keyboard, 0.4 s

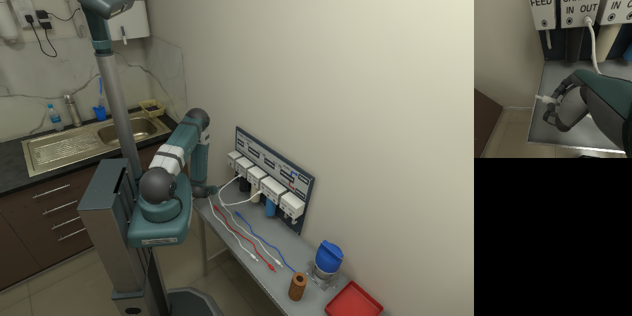R -152 1042 1089, -43 73 54, 89 24 39, 2, tips 18 34 106, 18 57 108, 6 44 64. Base. Camera 1933, 1 59 81, 100 -3 0

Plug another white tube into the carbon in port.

> d24 r70 w1 k2 e19 j15 x2 thumb 0 4 -2 index 1 -4 -3
